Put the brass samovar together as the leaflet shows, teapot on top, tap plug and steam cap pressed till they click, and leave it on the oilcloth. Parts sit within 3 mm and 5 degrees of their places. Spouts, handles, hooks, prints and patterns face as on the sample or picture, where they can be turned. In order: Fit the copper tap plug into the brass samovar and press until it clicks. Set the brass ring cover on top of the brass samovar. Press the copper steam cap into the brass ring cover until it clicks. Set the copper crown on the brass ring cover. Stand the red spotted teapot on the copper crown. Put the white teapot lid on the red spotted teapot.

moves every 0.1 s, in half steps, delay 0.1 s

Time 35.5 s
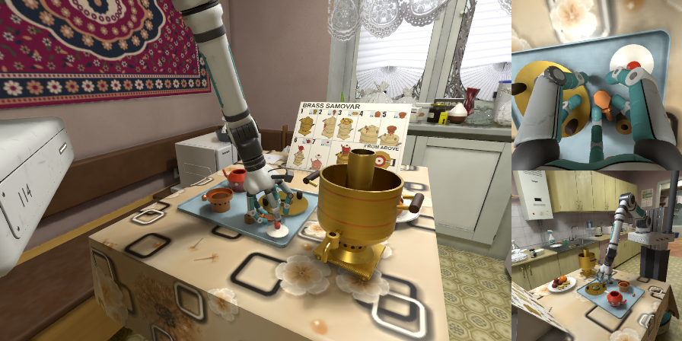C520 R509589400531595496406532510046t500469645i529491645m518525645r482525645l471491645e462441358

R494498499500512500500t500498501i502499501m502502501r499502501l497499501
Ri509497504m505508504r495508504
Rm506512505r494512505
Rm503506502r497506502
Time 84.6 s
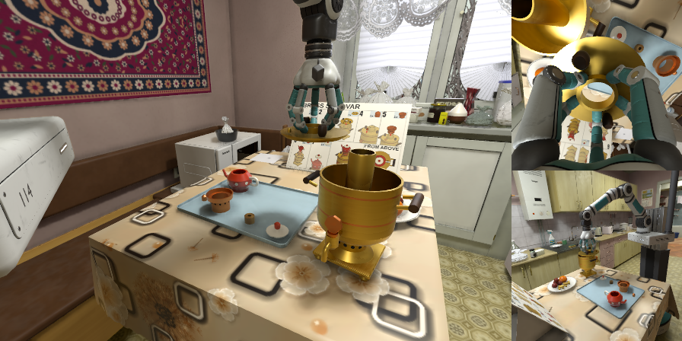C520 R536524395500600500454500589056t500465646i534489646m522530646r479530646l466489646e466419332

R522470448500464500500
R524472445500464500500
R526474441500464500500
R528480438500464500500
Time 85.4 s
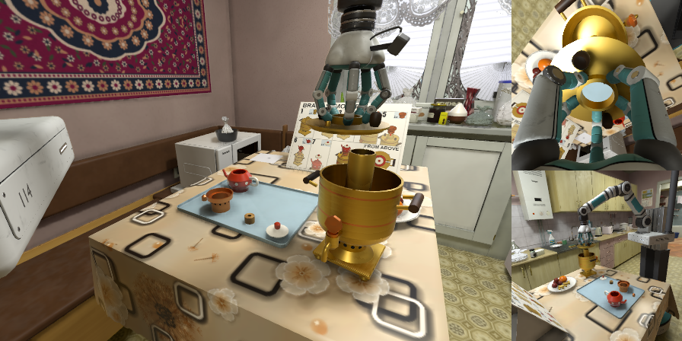C520 R548517370500600501415500552056t500465646i534489646m522530646r479530646l466489646e468414320

R516524454498478499500
R510528474498484499500
R504526489500490500500
R500514496
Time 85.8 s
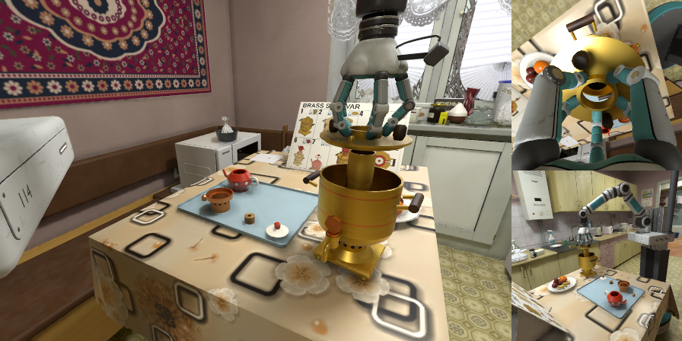C520 R551523362500600500408500539056t500465646i534489646m522530646r479530646l466489646e471415319

hold
Rm484474486r515473486
hold
R499496497
R501500498500502500500
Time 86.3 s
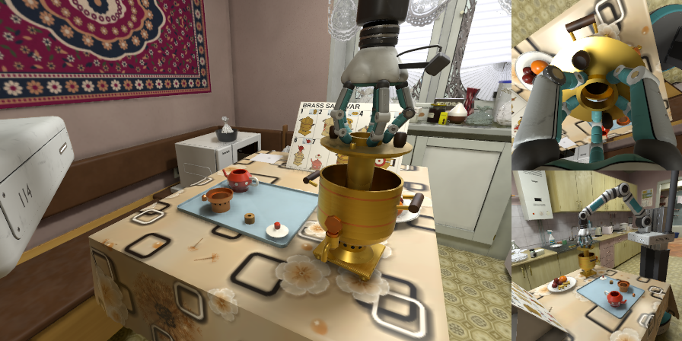C520 R551525362500600500408500538056t500465646i534489646m522530646r479530646l466489646e471416319

R501506498
R501514498503502499500
R499522497
R499526497
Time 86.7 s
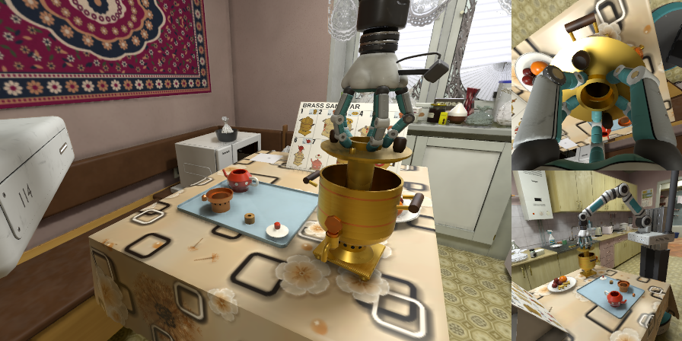C520 R551529362500600501408500539056t500465646i534489646m522530646r479530646l466489646e472417319

R499524497
R499524497
R499522497
R497520496
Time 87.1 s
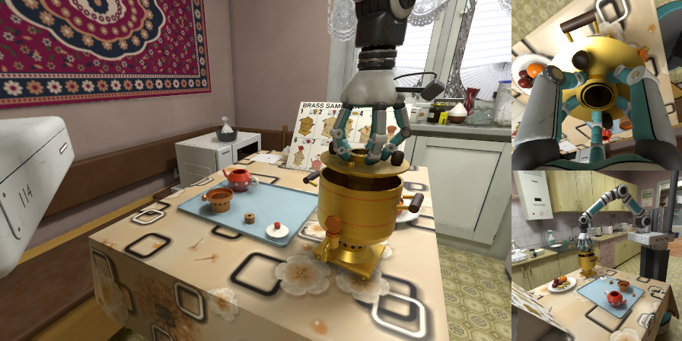C520 R552535362500600501408500539056t500465646i534489646m522530646r479530646l466489646e474419320

R499518497
R499518497
R498516499
R498512499
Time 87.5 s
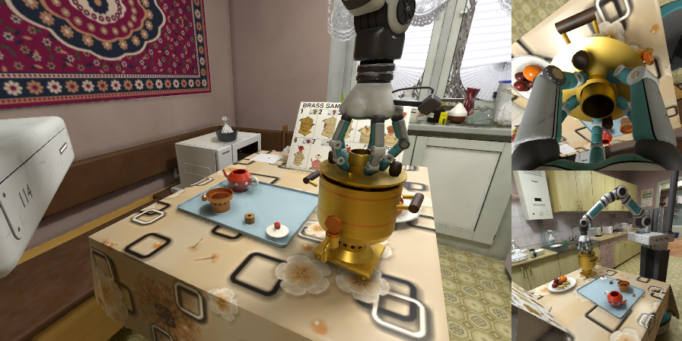C520 R551539362500600501408500539056t500465646i534489646m522530646r479530646l466489646e476421321

R499508497
R499504497
hold
hold
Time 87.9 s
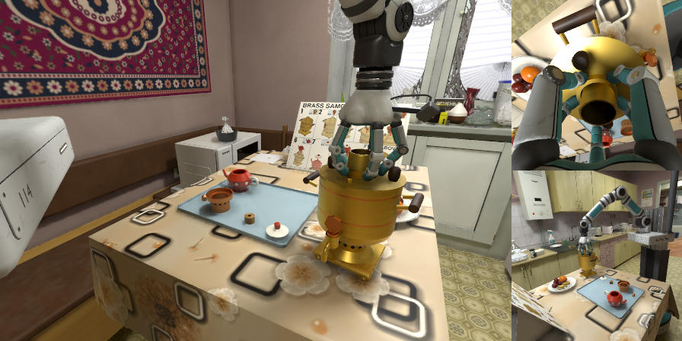C520 R552541362501600501408500539056t500465646i534489646m522530646r479530646l466489646e476421322

R499500497t500516494i479509491m487480490r512479491l521509491
R499502497t500505499i493503498m496493498r504493498l507503498
Rt500499500i500500501m500500501r500500501l500500501
Ri501500500m501500500r499500500l499500500
Rt500499500m500500499r500500499
Ri501500499m500500499r500500499l500500499
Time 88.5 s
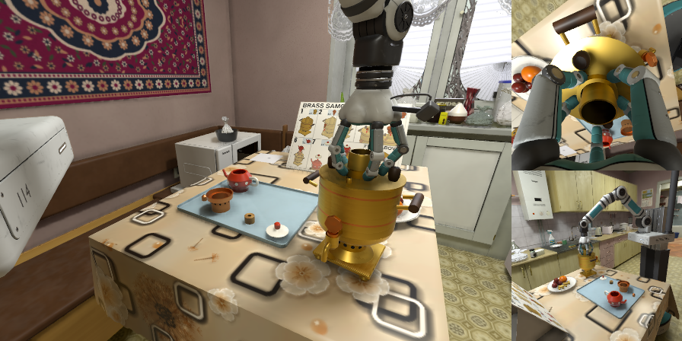C520 R552541362501600501408500539061t500463646i536489646m523532646r478532646l464489646e477422322

Rt500497500i503499500m502502500r498502500l498499500
Rt500492500i507497500m504505500r496505500l493498500
Rt500486500i511496500m507509500r493509500l490497500
R497502496t500487500i512496501m508510501r493509500l492497500
Rt500490500i510497501m507508501r494508500l494498501
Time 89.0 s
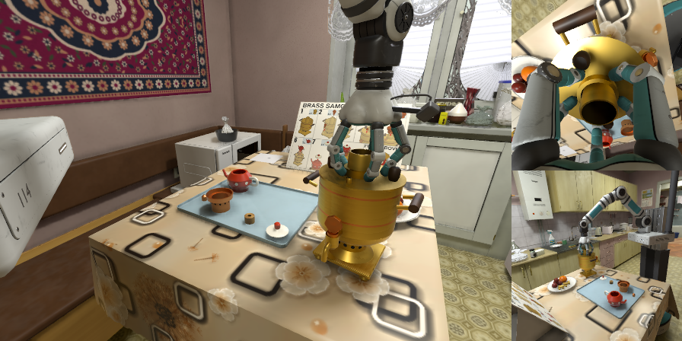C520 R552541362501600501408500539077t500453646i543486646m527538646r473537646l457486646e477422322

Rt500499500i508497501m505506501r497503500l498499500
Rt500503500r501499500
Rr502497500l501500500
R497502496500500500500i502499501m501501500
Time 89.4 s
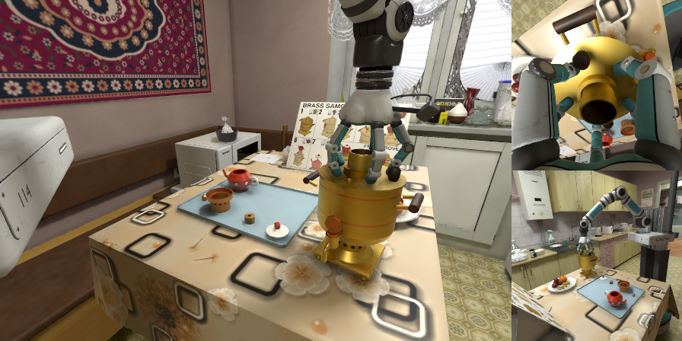C520 R552541362500600501408500539087t500450646i550484646m531543647r470541646l454485646e477422322

Rt500501500m500501500
R497492496t500503500i498501500m498498500r501498500l503501500
R497470496t500506500i494502500m496494500r503496500l506502500
R499446497t500509500i490504500m494491500r505493500l509503500
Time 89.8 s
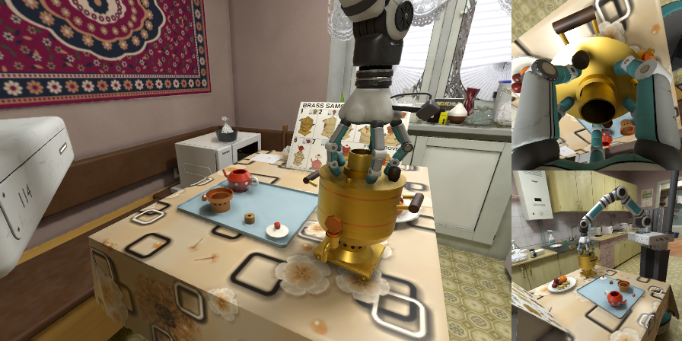C520 R552539362500600501408500539081t500454646i548484647m530541647r472538646l456486647e476420321

R497432496500502500500t500510500i489504500m493490500r506491500l510503500
R492432502500504500500t500511500i489504500m493490500r507491500l511503500
R483444514500506500500t500511500i489504500m493491500r507491500l511504500
R467460527502508501500t500511500i489504500m493491500r507491500l512504500
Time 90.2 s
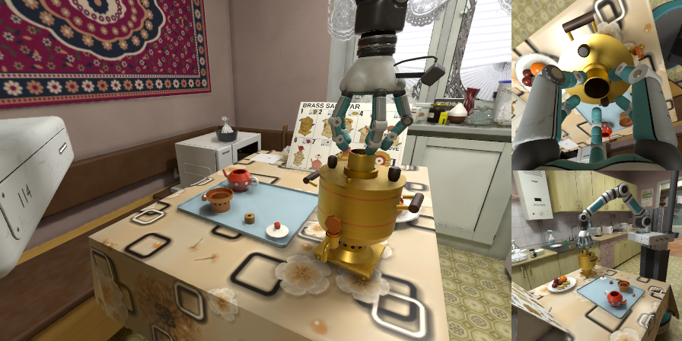C520 R550525364501600501409500542054t500467646i535489647m522530647r480528646l469490647e470415319

R449476543502510501500t500511500i488504500m493491500r507490500l512504500
R432490552500512500500t500505500i488503500m493490500r506491500l505502500
R421502559500516500500t500505500i495501500m495494500r503496500l505502500
R416512561502518501500t500503500i495502500m497495500r503496500
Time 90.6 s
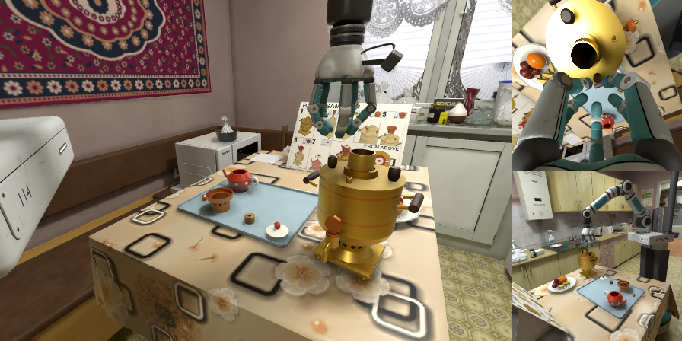C520 R537523375501600501413500550031t500477647i523492647m514520647r486519647l478493647e463412322

R414522560501518503500t500502499i496502498m498497498r502497498l505501498
R417526559501520503500t500508496i487504494m493490494r507490494l512504494
R417530559502520501500t500500499i498500499m499499499r501499499l502500499
R415532558502520501500t500504499i495502498m496495498r503496498l506502498
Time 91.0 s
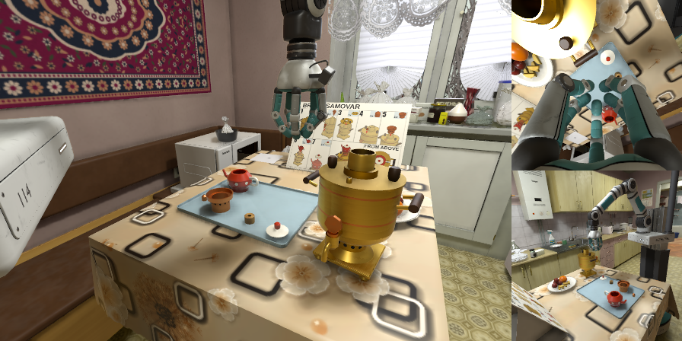C520 R519529388500600502422499562017t500483644i515495644m510513644r491512643l486496644e457411327

R414534555502522501500t500506498i492503496m494492496r505493496l509503496
R417536555502522501500t500509496i488504493m492489493r508490493l512504493
R418538553502522501500t500495503i506498504m504505504r496505504l492497504
R418540553502522501500i509497505l489497505
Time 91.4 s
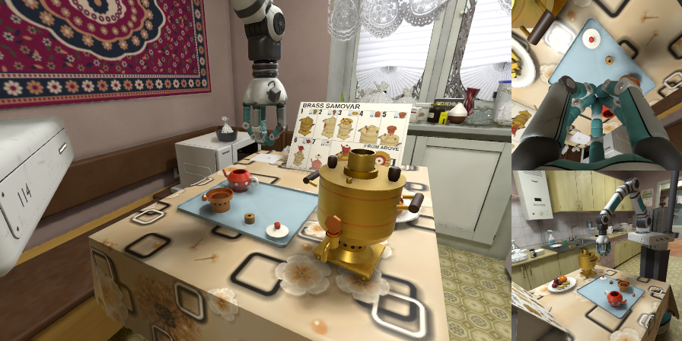C520 R501537401500600502433499574009t500486643i511496642m507509642r493510642l490496642e452412334

R418542553503524502500t500494503
R420542554503524502500
R419544551501522503500
R419546551501520503500m500501500
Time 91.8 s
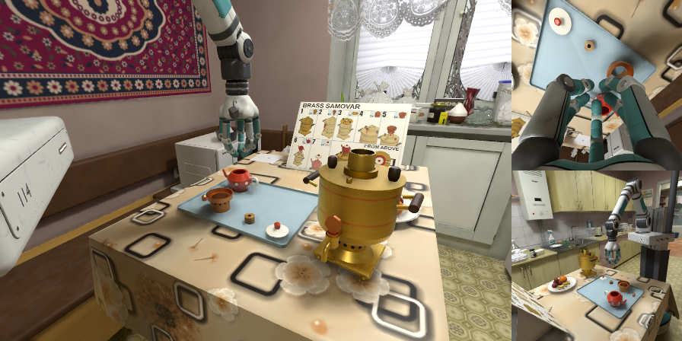C520 R483547413499600503447497584024t500480646i519494646m512516647r488516647l481494647e448416343

R422548550502522501500r500501500
R422550550502522501500
R423552549503520502500
R425556548503518502500
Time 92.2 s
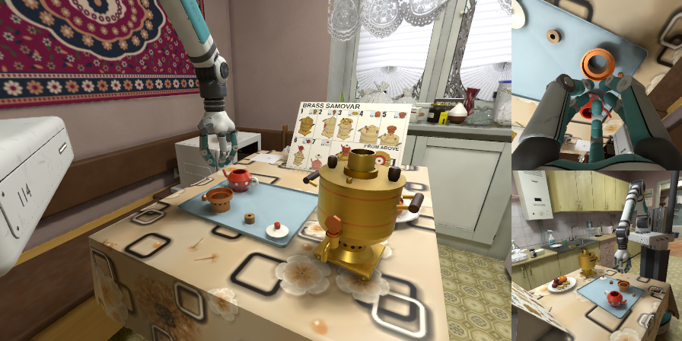C520 R466558424499600504461496592025t500480646i519494646m512517647r488517647l481494647e443423353

R428560547502518501500
R436564542502516501500
R448564535502514501500
R467558523502512501500
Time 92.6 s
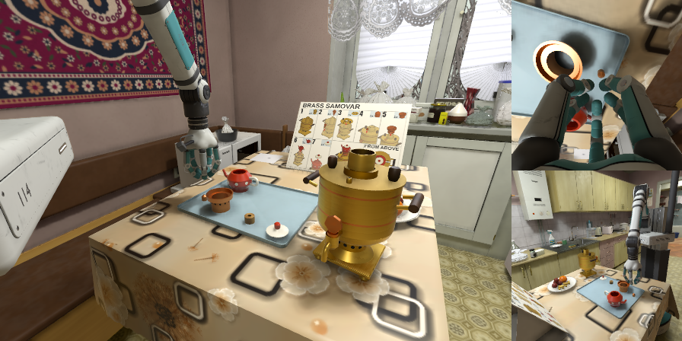C520 R453572434499600504472496596025t500480646i519494646m512517647r488517647l481494647e438434363

R488554509502508501500
R502546501502506501500
R506538497
R505524496
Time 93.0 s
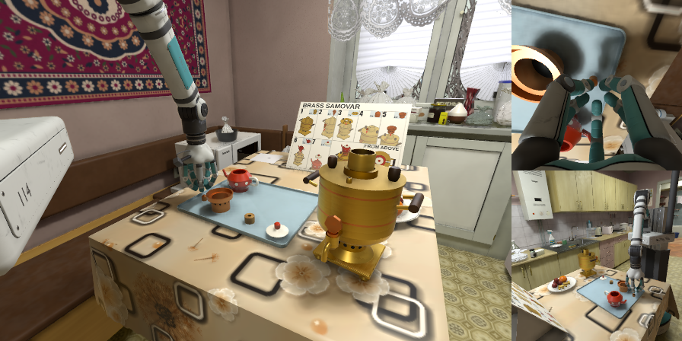C520 R452582435499600505477495597025t500480646i519494646m512517647r488517647l481494647e438441368

R501510494
hold
hold
hold
R503510499
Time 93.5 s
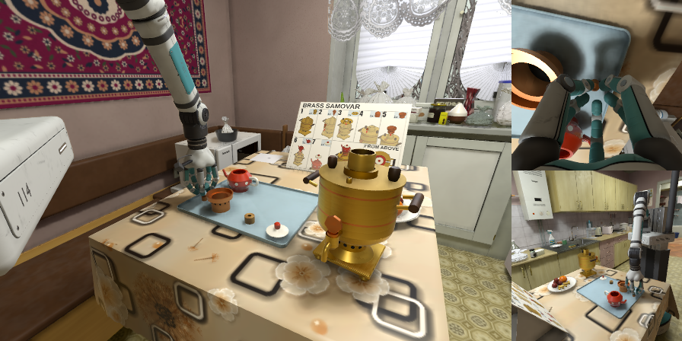C520 R452584435499600505477495597025t500480646i519494646m512517647r488517647l481494647e438442368

R505522498
R505526496502502501500
R502520497
R499510497
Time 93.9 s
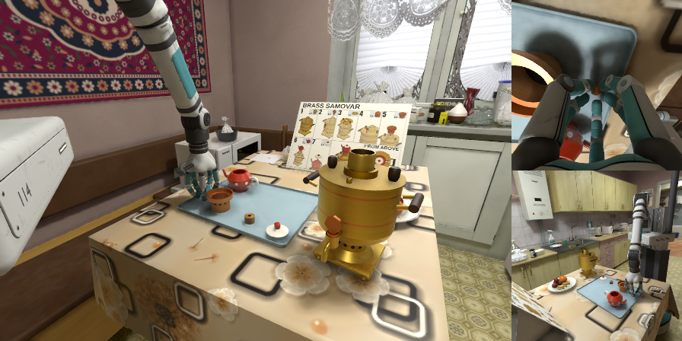C520 R453589435498600505477494597025t500480646i519494646m512517647r488517647l481494647e440446370

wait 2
R499498497
Rt500501500i499501500m499498500r501498500l502501500
Rt500505500i496502500m497495500r503496500l505502500
Rr503496500
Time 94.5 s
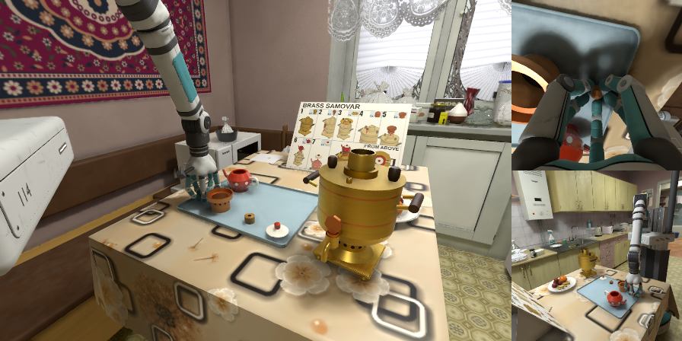C520 R453590435498600506478494597023t500480646i519494646m511516647r489516647l481494647e440446370

Rt500505500i496501500m497495500r503495500l505502500
Rt500505500i495501500m496495500r503495500l505502500
Rt500500499i495501500m499499499r500499499l501500499
Rt500508495i490503494m492490492r507490493l511503493
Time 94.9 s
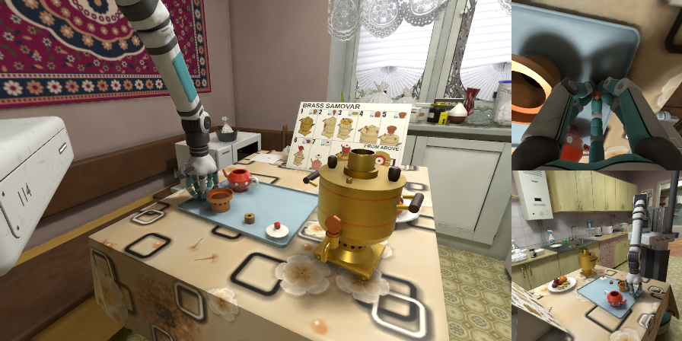C520 R453590435498600506478494597015t500485648i515495647m509512648r491513648l485496648e440446370

Rt500516490i480507486m486481484r513482485l522507485
Rt500521486i473509478m482475478r518476478l529509478
Ri474509480m483476479r517477479
hold
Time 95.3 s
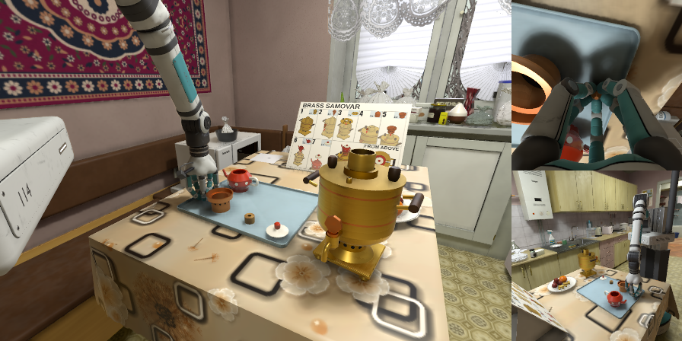C520 R453590435498600505478494597012t500486646i513496646m508511646r492511646l486496646e440446370

Rt500519488i475508481r517477480
hold
R499494497
R498482499
R497466501500502500500
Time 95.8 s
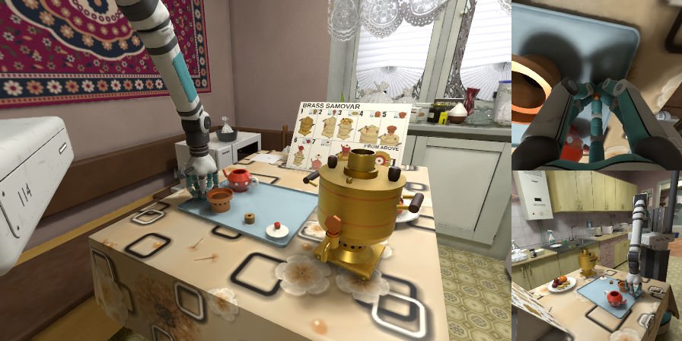C520 R453589435498600505478494597011t500486646i513496646m508511646r492511646l486496646e439445370

R494450506500504500500
R495442504498506499500
R507436488498510499500
R522434469500512500500
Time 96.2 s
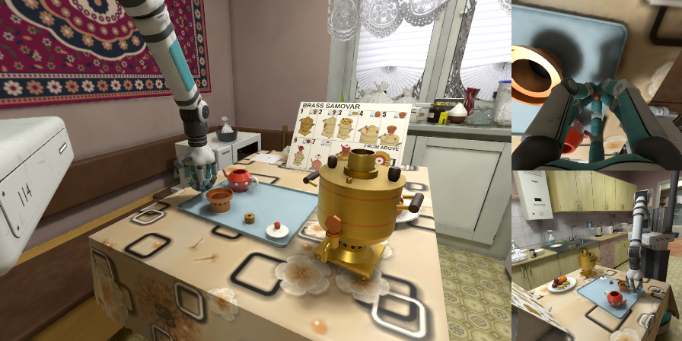C520 R452579436499600505481495598011t500486646i513496646m508511646r492511646l486496646e438438366

R540434449500514500500
R551436432500518500500
R558440425500520500500
R560444421498520499500m483477480r516477480l529507479
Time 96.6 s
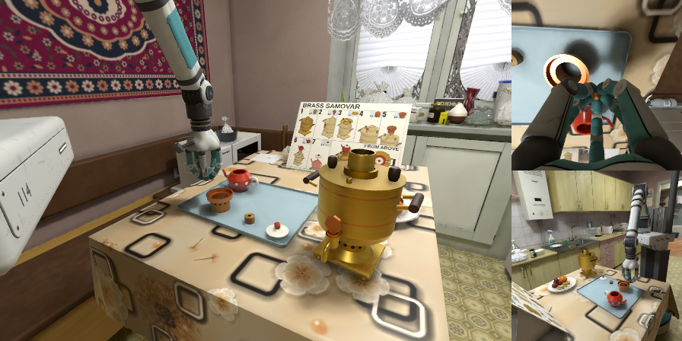C520 R461565424499600506493494600011t500486646i513496646m508511646r492511646l486496646e442424355

R563448420498522499500
R565450420498522499500
R568454419500524500500
R568456419500524500500
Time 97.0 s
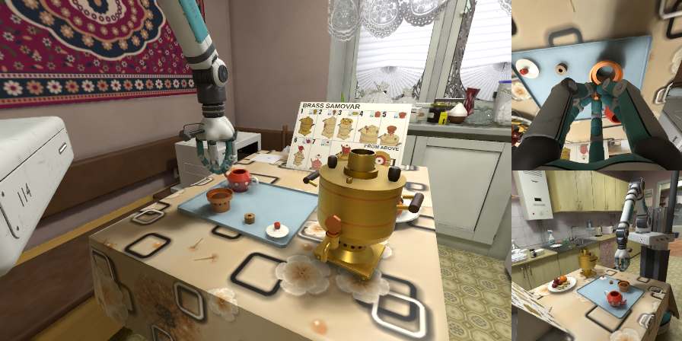C520 R475555407501600505509495599011t500486646i513496646m508511646r492511646l486496646e446414341

R569458422498524499500
R569458422498524499500
R571460421498524499500
R573460422498524499500
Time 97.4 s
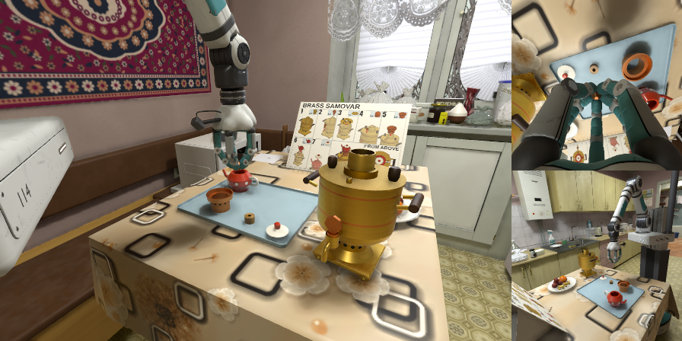C520 R490546391501600505527495596011t500486646i513496646m508511646r492511646l486496646e449408329

R575462423498524499500
R575464423500524500500
R577466424500522500500
R580468426498522499500
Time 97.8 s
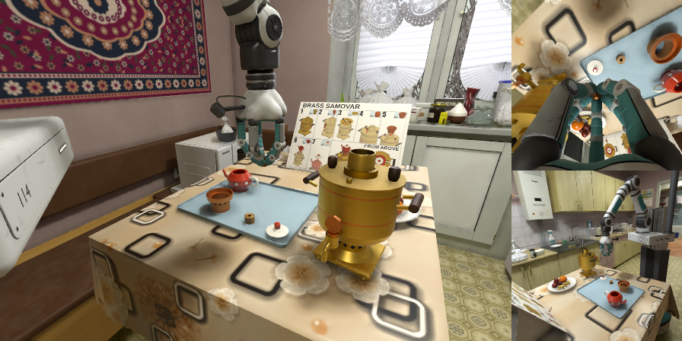C520 R507538374502600505544495590011t500486646i513496646m508511646r492511646l486496646e452405320

R583470429498520499500
R584472432501520498500
R586476436501518498500
R585480442498516499500
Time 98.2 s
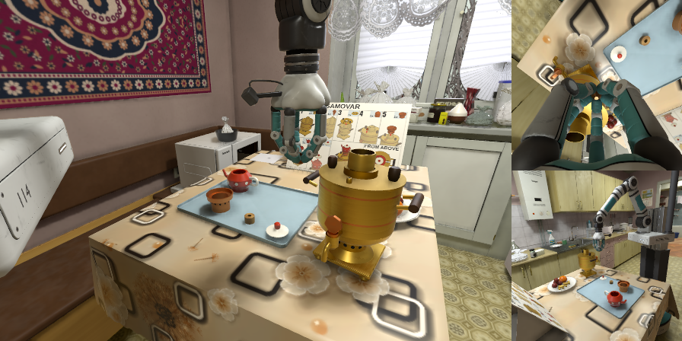C520 R525532360503600505557494582011t500486646i513496646m508511646r492511646l486496646e457406314

R575490455498514499500
R561500468498510499500
R539512483501506498500
R518522492501504498500
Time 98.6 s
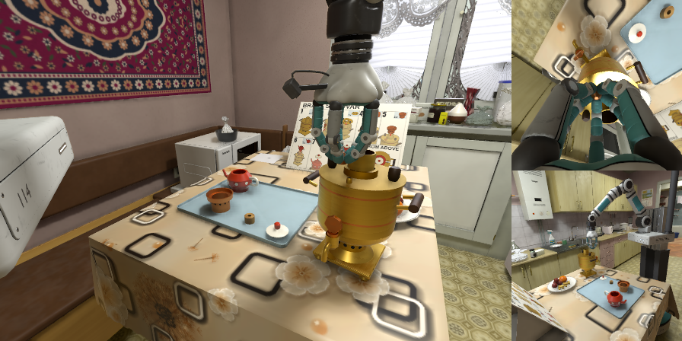C520 R540531352503600504564495577011t500486646i513496646m508511646r492511646l486496646e464409313

R504518497
hold
R498498499
hold
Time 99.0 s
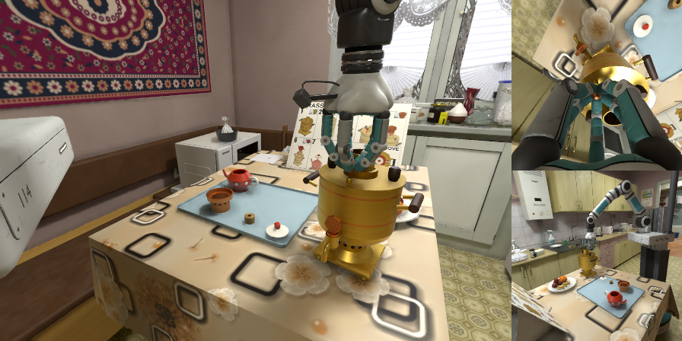C520 R541534351504600504565494576011t500486646i513496646m508511646r492511646l486496646e466410313

hold
R497502496
R497506496
R497508496499500502500
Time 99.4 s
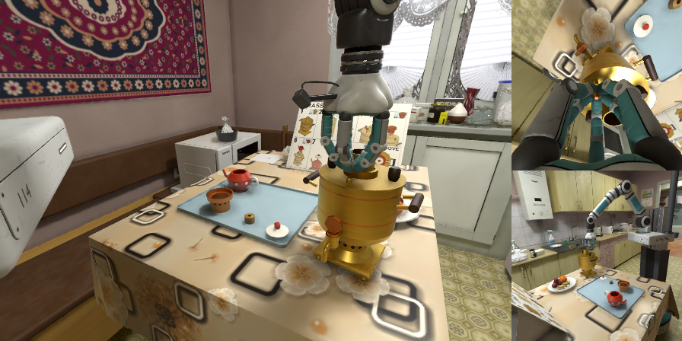C520 R541535351504600504565494576011t500486646i513496646m508511646r492511646l486496646e466410313

R499510497
R499510497
R499508497
R497508496
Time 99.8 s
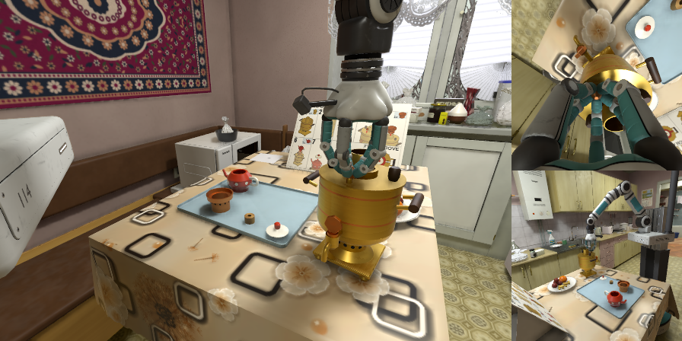C520 R541537351503600503565495576011t500486646i513496646m508511646r492511646l486496646e467411314

R497510496t499519488i474508480m484478481
R499510497t499519488
R499510497t499519488l529506479
R497508496t499519488
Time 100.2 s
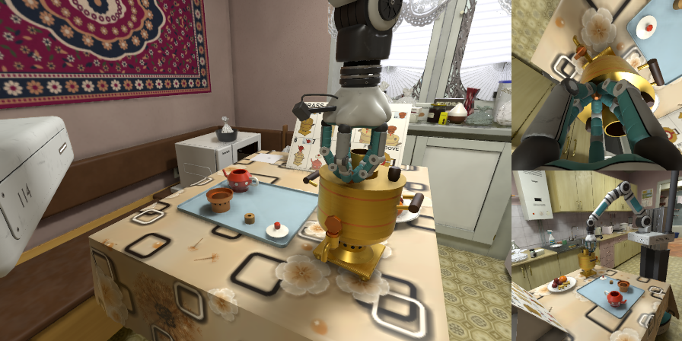C520 R541540351503600504565495576011t500486646i513496646m508511646r492511646l486496646e468412315

R497508498t499519488r515477481
R497514498t499519488
R497516496t499519487
R497520496t499519488
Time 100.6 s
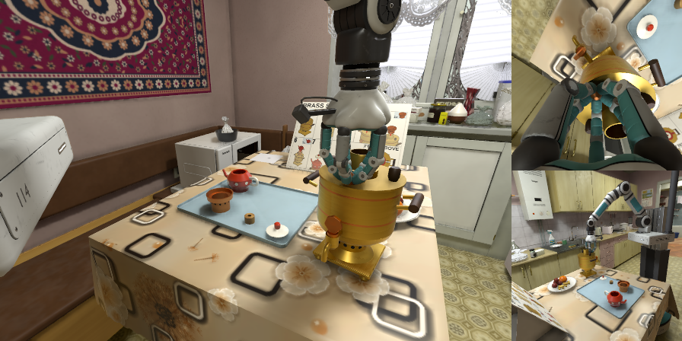C520 R541540351504600504565495576011t500486646i512496645m508511646r492511646l486496646e469412315

R497524496m483476479r517477479l528509479
hold
hold
R497508496t500510494i486504491m491487491r509487491l515504491
R499496497t500499500i499500500m499500500r500499500l501500500
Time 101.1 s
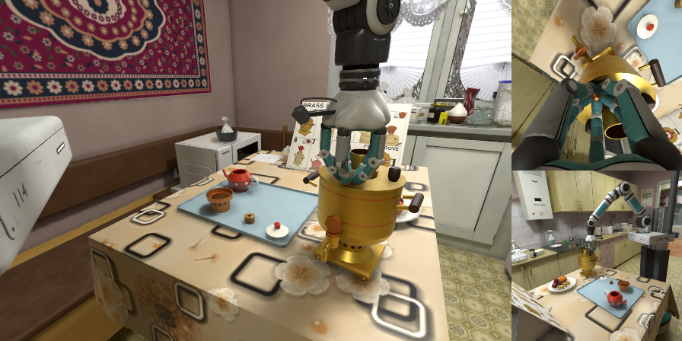C520 R541540351504600504565495576011t500486645i512496645m508511646r492511646l486496646e469413315

R499494497500500500500i501500500m500501500r499500500l500499500
Rl500500499
Rt500500499i500500499m500500499r500500499l500500499
Ri500500499m500500499r500500499l500500499
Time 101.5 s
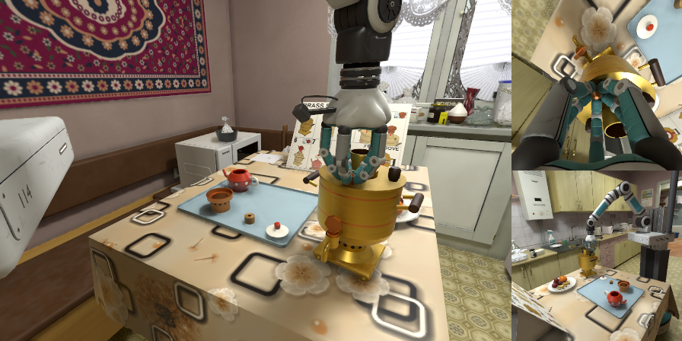C520 R541540351504600504565495576016t500484646i515495646m509513647r490513647l484496646e468412315

Rt500497499i502499499m501502499r498502499l497499499
Ri502499499m501502499
R499494497t500498500r499501500l498499500
R497476496t500496501i505499501m504505501r497504501l496498501
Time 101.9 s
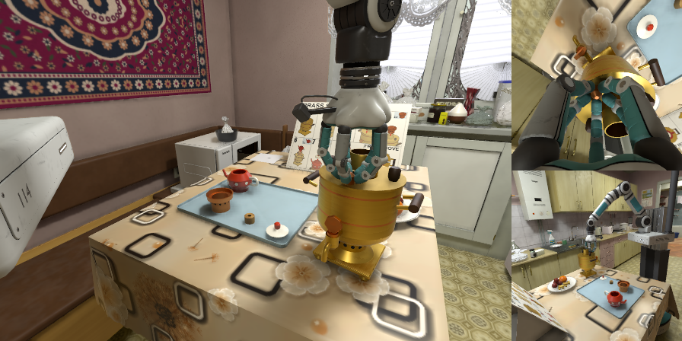C520 R541539351504600504565495576021t500481645i517495645m510514646r489515646l482495645e468412314

R495454497t500492501i508497501m506507501r496507501l493497501
R490436497500498500500t500489502i511496502m507509501r494509501l490496501
R485428498t500488501i512496501m507510500r493510500l489496500
R476434503t500488500i512496500m507510500r493510500l488496500
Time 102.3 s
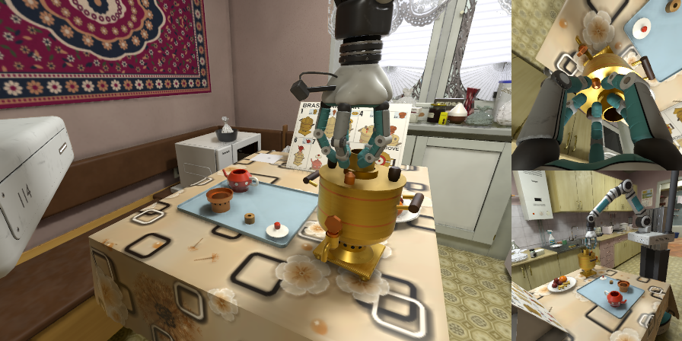C520 R539527351504600504564495577042t500470647i527491646m517523646r483523647l473491646e461407312

R466452508t500488500i512496500m507510500r493510500l488496500
R454478518499498502500t500488500i512496500m507510500r493510500l488496500
R442502527t500489500i512496500m507510500r493510500l489496500
R432524540499498502500t500489500i511496500m507510500r493510500l489496500
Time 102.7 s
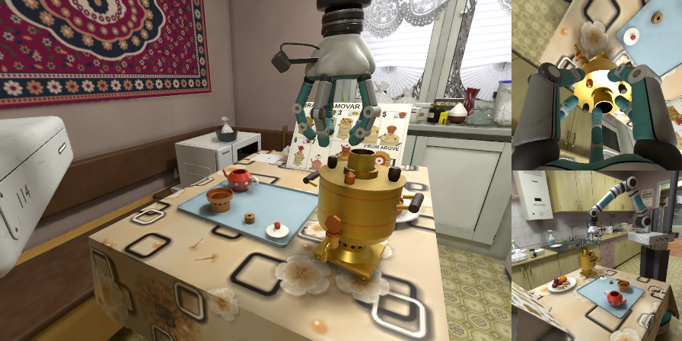C520 R530522355503600503563496577071t500455647i541487646m525535646r475535646l459487646e454404311

R428540551t500489500i511497500m507510500r493510500l489497500
R428550556499498502500t500489500i511497500m507509500r493510500l488497500
R430554560499496502500i509497500m506507500r494507500
R431556562
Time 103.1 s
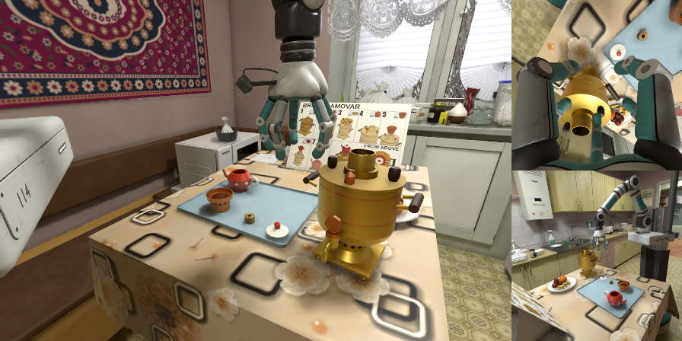C520 R515532367502600502562497578098t500443647i553483646m533545647r467546647l446483646e452404317

R435554564500498500500l498499500
R436554565500496500500
R437554568501496503500r500501500
R437552568501498503500
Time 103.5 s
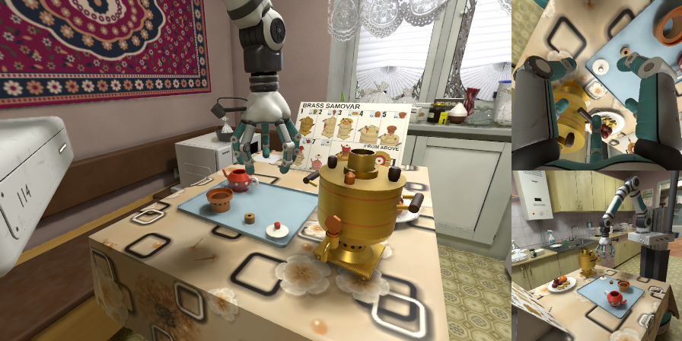C520 R501544382502600501560498580101t500441647i556482646m535547647r465547647l445482646e453409328

R438550571502498501500
R440550572500496500500
R440550572
R439548573501498503500
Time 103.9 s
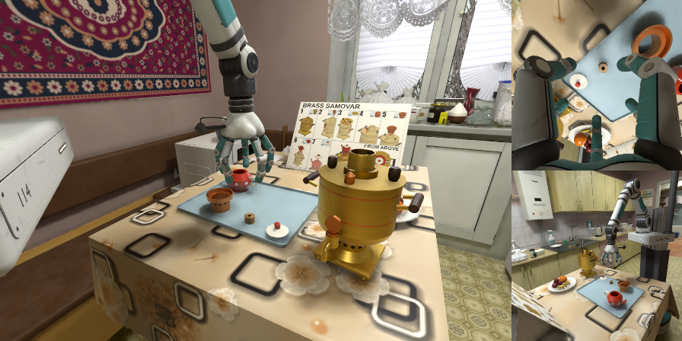C520 R488556398502600500559499581102t500441647i556482646m535547647r466548647l445482646e451416341

R439546573501498503500
R439546569
R441546565502496501500
R449542554
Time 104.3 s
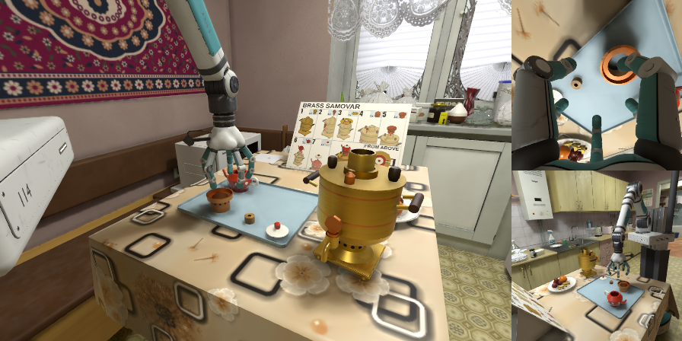C520 R475566413500600500557500582102t500441647i556482646m535547647r466548647l445482646e448425353

R460540539
R477536521
R489530508
R498516499500500500500
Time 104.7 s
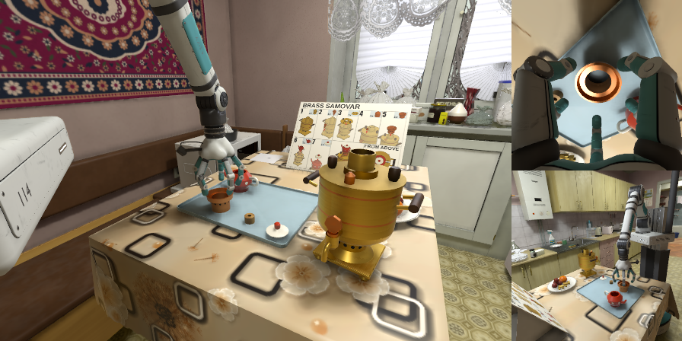C520 R469575419500600500557500582102t500441647i556482646m535547647r466548647l445482646e447432359

R499504497
hold
hold
R500512500t500503500i497501500m498497500r502497500l503501500
R500524500502500501500t500505500i495502500m497496500r503496500l505502500
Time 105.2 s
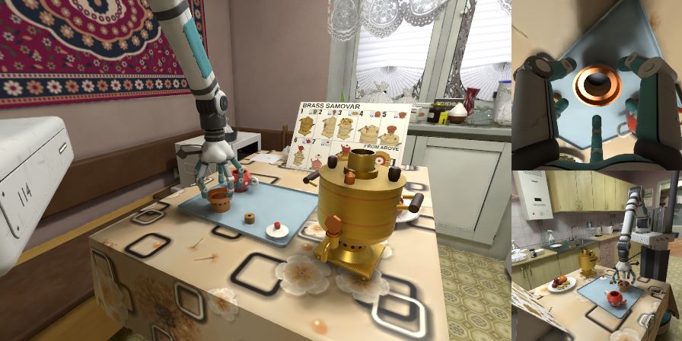C520 R469576419500600500557500582102t500441647i556482646m535547647r466548647l445482646e447433360

R498528499t500505500m497496500r503496500
R499522497t500505500i495502500m497496500r503496500l505501500
R499512497t500505500i495502500m497496500r503496500l505501500
Rt500505500i495501500m497496500r503496500l505501500
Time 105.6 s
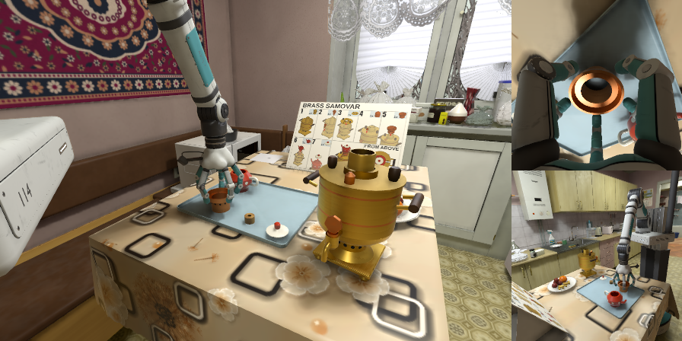C520 R469581420500600500557500582090t500447647i550484646m531543647r469543647l450484646e448437362

Rt500505500i495501500m497496500r503496500l505502500
Rt500505500i495501500m497496500r503496500l505502500
Rt500505500i496502500m497496500r503496500l500501500
Rt500501500i499501500m499499500r500499500l501500500
